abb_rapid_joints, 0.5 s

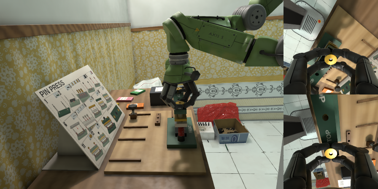R joints -22 -51 93 54 39 -117 69, 372 -80 150, 0 0 -100, 99 -13 0, 4, tips 19 -10 130, 18 10 130, -18 9 129, -18 -8 129. L joints -22 -31 54 86 54 -141 -72, 372 80 149, 0 0 -100, 85 53 0, 3, tips 19 10 129, 18 -9 129, -18 -9 128, -18 9 129. Torso joints 812. Base. Camera 393 753 420, 14 -94 -31, -99 -12 -9
T_ROB_R: MoveAbsJ [-22.0,-51.4,92.8,53.8,39.4,-117.1,68.6], vmax, fine, tool0;
T_ROB_R: g_MoveTo 4.3;
T_ROB_R: Set_thumb [18.7,-10.1,129.6];
T_ROB_R: Set_index [18.4,10.2,130.0];
T_ROB_R: Set_middle [-18.4,8.9,129.5];
T_ROB_R: Set_ring [-18.4,-8.5,129.0];
T_ROB_L: MoveAbsJ [-22.0,-30.6,53.8,86.3,54.5,-140.9,-71.6], vmax, fine, tool0;
T_ROB_L: g_MoveTo 3.1;
T_ROB_L: Set_thumb [18.7,10.1,128.5];
T_ROB_L: Set_index [18.4,-9.0,129.2];
T_ROB_L: Set_middle [-18.4,-9.0,128.5];
T_ROB_L: Set_ring [-18.4,9.5,128.9];
Set_torso [811.8];
Set_base [0.0,0.0,0.0];

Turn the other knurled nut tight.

T_ROB_R: MoveAbsJ [-22.2,-53.6,96.6,50.3,37.8,-114.3,135.0], vmax, fine, tool0;
T_ROB_R: g_MoveTo 2.9;
T_ROB_R: Set_thumb [17.7,-10.2,129.6];
T_ROB_R: Set_index [18.4,8.8,129.6];
T_ROB_R: Set_middle [-18.4,8.2,129.6];
T_ROB_R: Set_ring [-18.4,-8.5,130.0];
T_ROB_L: MoveAbsJ [-22.1,-21.3,37.3,97.9,62.7,-151.0,-130.9], vmax, fine, tool0;
T_ROB_L: g_MoveTo 1.0;
T_ROB_L: Set_thumb [18.7,11.1,128.5];
T_ROB_L: Set_index [18.4,-7.5,127.6];
T_ROB_L: Set_middle [-18.4,-7.4,127.4];
T_ROB_L: Set_ring [-18.4,7.5,127.4];
Set_base [0.1,0.1,0.0];
